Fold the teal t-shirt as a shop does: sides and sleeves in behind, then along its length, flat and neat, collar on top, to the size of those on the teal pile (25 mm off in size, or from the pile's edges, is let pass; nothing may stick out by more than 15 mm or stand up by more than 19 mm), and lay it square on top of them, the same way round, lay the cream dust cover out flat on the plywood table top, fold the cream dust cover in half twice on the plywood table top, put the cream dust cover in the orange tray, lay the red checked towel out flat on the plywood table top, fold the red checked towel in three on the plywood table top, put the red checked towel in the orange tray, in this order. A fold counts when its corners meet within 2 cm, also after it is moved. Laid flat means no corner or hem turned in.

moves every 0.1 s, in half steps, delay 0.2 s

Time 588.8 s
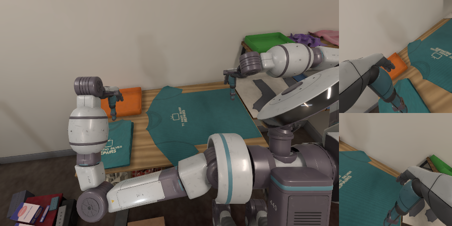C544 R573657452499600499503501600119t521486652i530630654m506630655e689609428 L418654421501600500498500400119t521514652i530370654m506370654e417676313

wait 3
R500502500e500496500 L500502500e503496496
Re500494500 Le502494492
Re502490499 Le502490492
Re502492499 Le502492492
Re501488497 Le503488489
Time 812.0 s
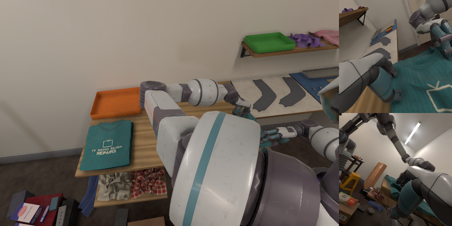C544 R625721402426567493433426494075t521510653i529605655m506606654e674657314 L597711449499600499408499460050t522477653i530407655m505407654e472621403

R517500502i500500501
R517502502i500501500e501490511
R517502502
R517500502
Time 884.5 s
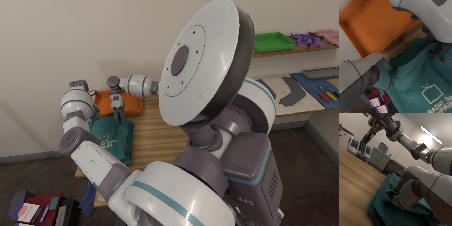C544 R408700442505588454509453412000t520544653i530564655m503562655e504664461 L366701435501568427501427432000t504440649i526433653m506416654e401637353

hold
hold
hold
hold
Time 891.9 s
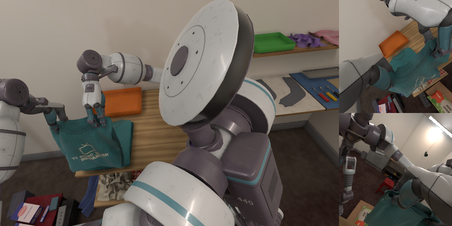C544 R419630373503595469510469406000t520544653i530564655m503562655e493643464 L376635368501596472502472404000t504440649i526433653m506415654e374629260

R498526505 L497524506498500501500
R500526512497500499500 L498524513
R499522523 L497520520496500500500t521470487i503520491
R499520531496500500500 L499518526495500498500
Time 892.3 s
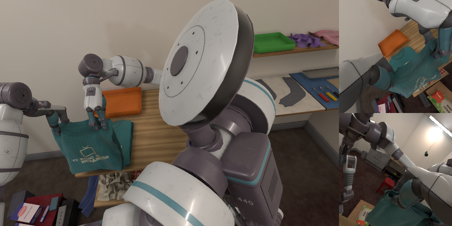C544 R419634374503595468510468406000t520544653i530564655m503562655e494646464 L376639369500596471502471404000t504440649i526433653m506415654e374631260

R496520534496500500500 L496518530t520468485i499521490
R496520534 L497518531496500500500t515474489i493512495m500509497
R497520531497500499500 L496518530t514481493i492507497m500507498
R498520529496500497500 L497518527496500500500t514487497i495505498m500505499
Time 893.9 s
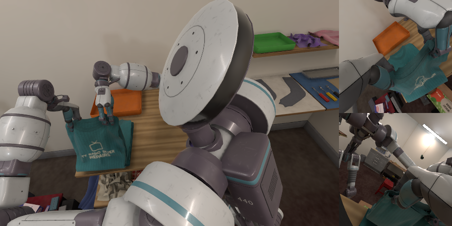C544 R416652396505591459510458410000t520544653i530564655m503562655e506656466 L373655390501592461502461408000t507439649i531435653m506414654e374636282

R498522524498500501500 L497524523m501512496
R498522524 L497522523497502502500e501498522
R499524523 L497520523496502500500
R499524523e509498504 L497520523496500500500t519468485
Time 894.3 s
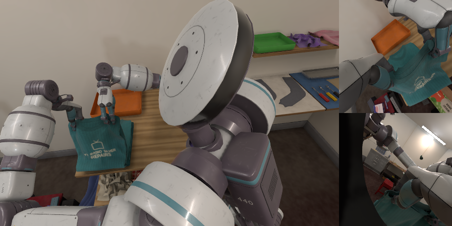C544 R415656401504590457510457410000t520544653i530564655m503562655e508658466 L373660394501591459502459409000t506439649i531435653m506414654e374637287

R498524524499500498500 L497524523496500500500
R498522524 L495524524
R498524524 L497524523496500500500
R498524524 L497522523496500500500
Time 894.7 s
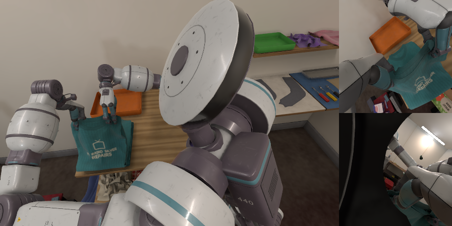C544 R415661406505590456510456411000t520544653i530564655m503562655e509659466 L372664399501590456502456410000t506439649i531435653m506414654e375637292

R498524524500500500500 L497522523496500500500
R498524524 L497522523
R499524523 L496524521496502500500
R499524523500500500500 L496522521
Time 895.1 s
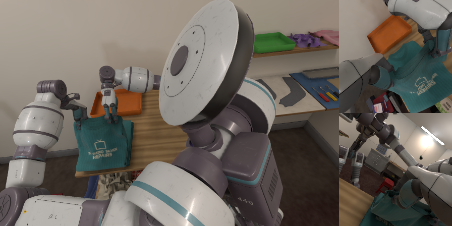C544 R414666411505590456510455411000t520544653i530564655m503562655e510660466 L372669403502588453502453412000t506439649i531435653m506414654e376638298

R498522522 L497520520496500500500
R499520519499500498500 L498518517
R499514514 L498514513498500501500
R499510510 L498510508
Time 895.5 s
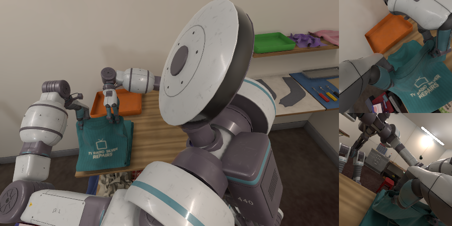C544 R414670415505589455510455411000t520544653i530564655m503562655e511661465 L371673407502587450502450413000t506439649i531435653m506414654e377639303

hold
R500502500
hold
hold
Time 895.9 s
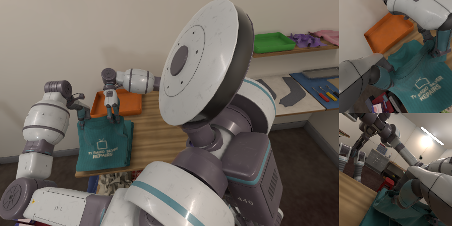C544 R413672416505589455510455411000t520544653i530564655m503562655e511662465 L371675409501587450502450413000t506439649i531435653m506414654e378639304

hold
R502504503 L498502501497500499500
R501508506 L498506505
R500512512498500501500 L497512511496500500500
R499516514 L497516515496500500500
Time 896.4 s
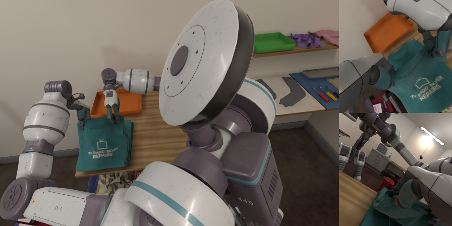C544 R414673417505589455510455411000t520544653i530564655m503562655e511662465 L371675409501586449502449414000t506439649i531435653m506414654e378639305

R499520519e504498503 L497518520496502500500
R499522519 L496520521494502501500
R498522522 L496522521494500501500
R499524519 L496522521493500499500
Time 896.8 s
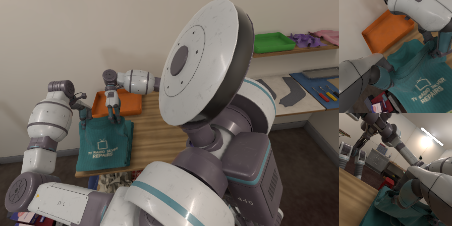C544 R413676420505589454510454412000t520544653i530564655m503562655e511662465 L370679412501584446502446416000t506439649i531435653m506414654e379640310

R498524522 L496524521493500499500
R497524520499502498500 L496522521494500501500
R497524520 L497522520494500501500
R499526519500500500500 L497522520496502500500
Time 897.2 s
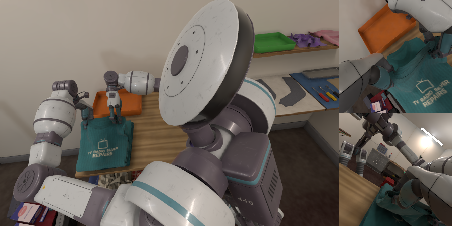C544 R413681424505589454509454412000t520544653i530564655m503562655e511663465 L370683417502581442502442419000t506439649i531435653m506415654e382640317

R499524519 L497524520496502500500
R499526519500500500500 L495524519494500501500
R497524520 L495522519493500499500
R497526520 L495522519493500499500
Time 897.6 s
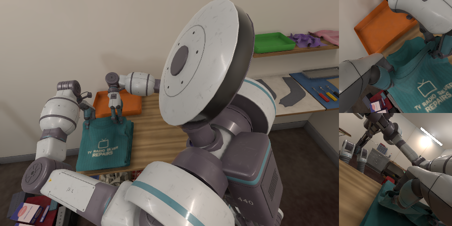C544 R412686428505588453510453412000t520544653i530564655m503562655e511664464 L369688421501579439502439421000t506439649i531435653m506415654e384640323

R498526517 L497524520491502500500
R498528517 L496524518491502500500e515490540
R498526517 L496524518491502500500
R498526517e496498500 L494522517491500500500
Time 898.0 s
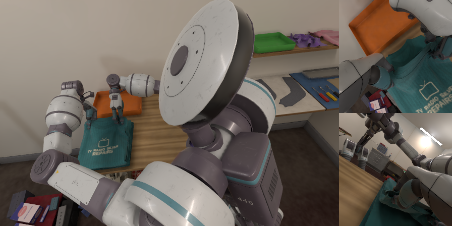C544 R411691431504588453509453412000t520544653i530564655m503562655e510665463 L369693424502575434501434425000t506439649i531435653m506415654e388640331

R497528515e496496500 L495524519491500500500
R496526518 L495524519491500500500
R496522518 L495522516491500500500
R498518517 L496518514494502501500
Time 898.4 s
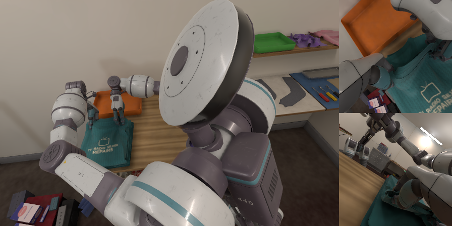C544 R411697435504588453509453412000t520544653i530564655m503562655e509665462 L368697428502570429501429430000t506439649i531435653m506415654e392638340

R498514513 L496512514497502502500
R499510510 L496508509
L498504505
L498502501500500500500
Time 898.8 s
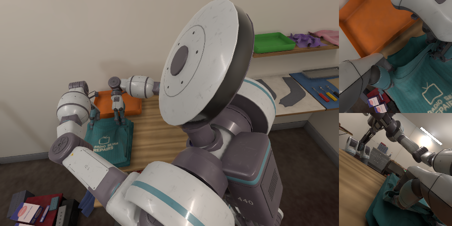C544 R410699437504588453509453412000t520544653i530564655m503562655e508665462 L368700430502568427501427432000t506439649i531435653m506415654e396638346

hold
R501502502
hold
hold
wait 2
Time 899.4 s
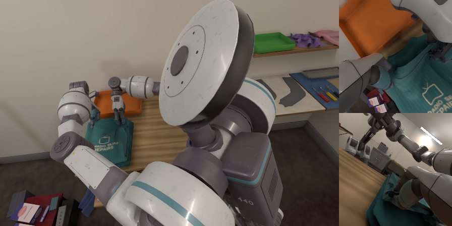C544 R410700437504588453509453412000t520544653i530564655m503562655e508665462 L368700431502568427502426432000t506439649i531436653m506415654e397638346

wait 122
R500498500 L497498499
L497498499497500499500
R502496499 L498496497496500500500
R502496499501500497500 L498496497496502500500
R501498497 L500496496497502499500
R501498493 L499498494
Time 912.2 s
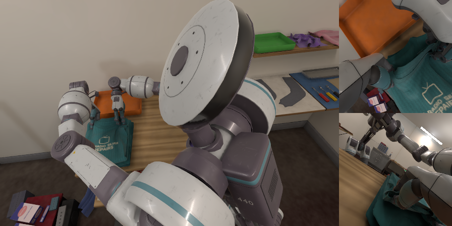C544 R410699437504588453509453412000t520544653i530564655m503562655e508665462 L367700430502566425502425434000t506439649i531435653m506415654e397637347

R502500492 L500500491
R501500490 L499500489
R501502490 L500500488
R501502490 L499500489
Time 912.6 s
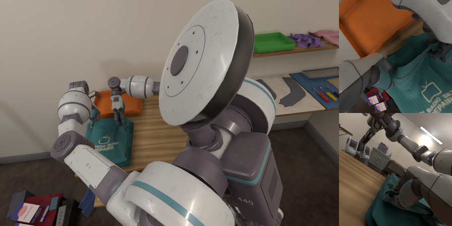C544 R410699436505588453509453412000t520544653i530564655m503562655e508665462 L368700429501566425501425434000t506439649i531435653m506415654e396638346

R502502492 L500500491
R501502493 L499500494
hold
hold
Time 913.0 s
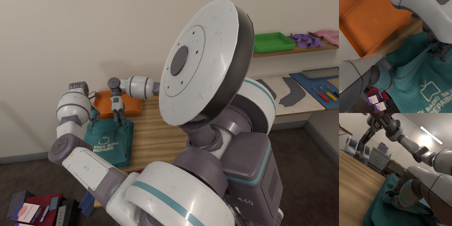C544 R410699434505588453509453412000t520544653i530564655m503562655e508666462 L368700427501566425501425434000t506439649i531435653m506415654e395638344

R502502499
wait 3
R503494496 L500494496503500501500
R502486495 L501486493507500501500
R504474491 L500476488512500500500
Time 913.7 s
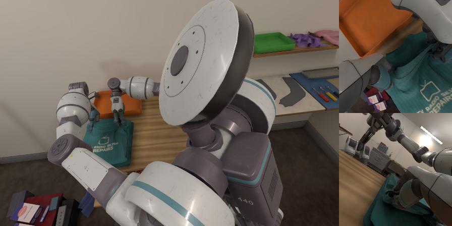C544 R410699434505588453509453412000t520544653i530564655m503562655e508666462 L368700427501566425501425434000t506439649i531435653m506415654e395638343

R505466488 L500468484516500500500
R505460484500498500500 L503460480521500500500
R504456479e506486510 L502456476522500499500
R504454475 L502454471518500499500e465498430
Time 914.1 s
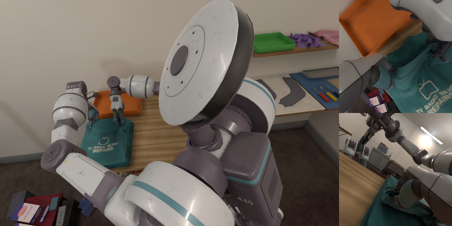C544 R411694432505588453509453412000t520544653i530564655m503562655e509665463 L368695425501572431502431428000t506439649i531435653m506415654e389639333

R506452474 L503454469515498498500e469494437
R507452468500500500500 L505454465512500498500
R508454466 L505456460512500498500
R506456462502500499500 L506456458512500500500
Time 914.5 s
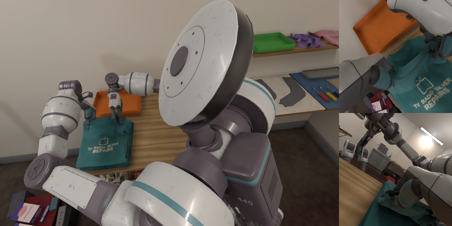C544 R412684428505589454510453412000t520544653i530564655m503562655e510663465 L369687420501580441502441420000t506439649i531435653m506415654e382639320

R505456460 L505456456512498500500
R505456460 L505456456511500499500
R506458462500500500500 L503458457512500498500
R506458462 L504458459511500499500
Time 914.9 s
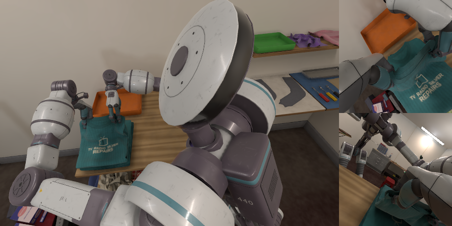C544 R413675420505589455510455411000t520544653i530564655m503562655e510662465 L370678413500585448502448415000t506439649i531435653m506415654e378639308

R506456462e498488505 L505460460506500499500
R505456460502502499500 L505458460506500499500
R506456462 L504458461506500499500
R507458459503500501500 L504458461506500499500
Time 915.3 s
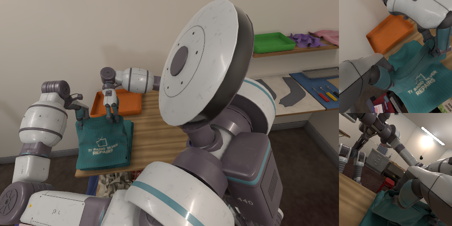C544 R414667413505589456510455411000t520544653i530564655m503562655e510659466 L371670405501588453502453412000t506439649i531435653m506415654e376639298

R507458459 L504458461504500500500e492484457
R505460460 L505460460504500500500
R505460460500500500500 L504460459506500499500
R506460458502500499500 L506462458506500499500
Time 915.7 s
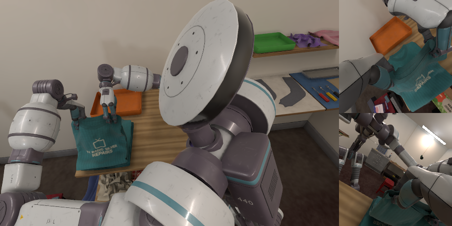C544 R415659405505590457510457410000t520544653i530564655m503562655e508657466 L372662398500590457502457410000t506439649i531435653m506415654e374636290

R506458458503500501500 L504460459506500499500
R507460455503500501500 L504462459504500500500
R507462455504500500500e483480503 L504462459506500499500
R507462455504500500500e481476504 L506462458
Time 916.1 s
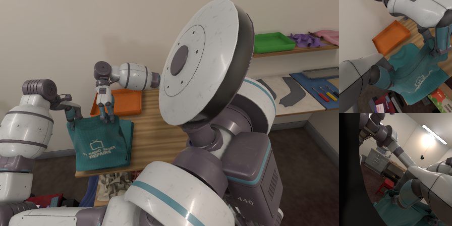C544 R416651397505591459510459409000t520544653i530564655m503562655e505655466 L373655390501592462502462408000t506439649i531435653m506415654e374635281

R505460456505500502500 L505462456506500499500
R507460455505500502500 L506462458
R507462455504500500500 L506464458506500499500
R507462455504500500500 L506462458506500499500
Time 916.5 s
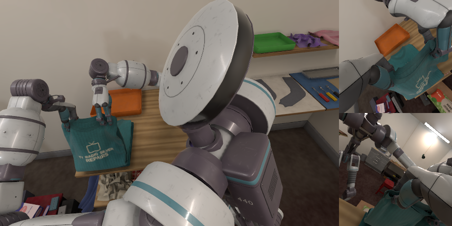C544 R417643388504593463511462408000t520544653i530564655m503562655e501651466 L374648382501594465502465406000t506439649i531435653m506415654e373633273

R507462455505500502500 L506464458506500499500
R507460455505500502500 L504462459504500500500e502482458
R508462457504500500500 L505464460504500500500
R507466459504500500500 L504466463504500500500
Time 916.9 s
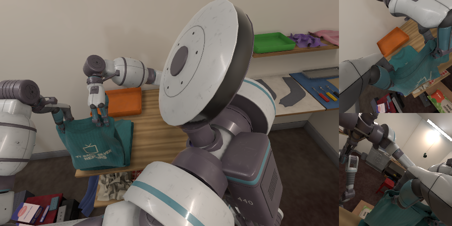C544 R418636380504594466511466406000t520544653i530564655m503562655e496647465 L375641374501595469502469405000t506439649i531435653m506415654e373631265

R504474463504500500500 L505474465504502500500
R502480471 L502482471
R502486478 L502488478
R502494487 L502494487
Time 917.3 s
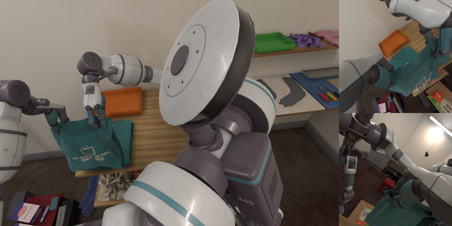C544 R419630372504595470511469405000t520544653i530564655m503562655e491643463 L376635367500596472502472404000t506439649i531435653m506414654e374629258

hold
hold
hold
hold
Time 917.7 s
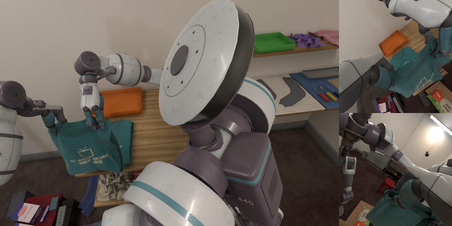C544 R419629370504595470511469405000t520544653i530564655m503562655e490642463 L376634365500596472502472404000t506439649i531435653m506414654e374629257

hold
hold
hold
hold
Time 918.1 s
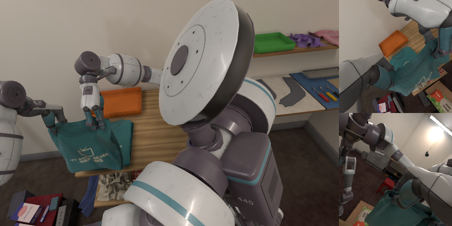C544 R419629370504595469511469405000t520544653i530564655m503562655e490642463 L376634365500596472502472404000t506439649i531435653m506414654e374629257

hold
hold
R500504500 L500504500
R500510500500502500500 L500510500
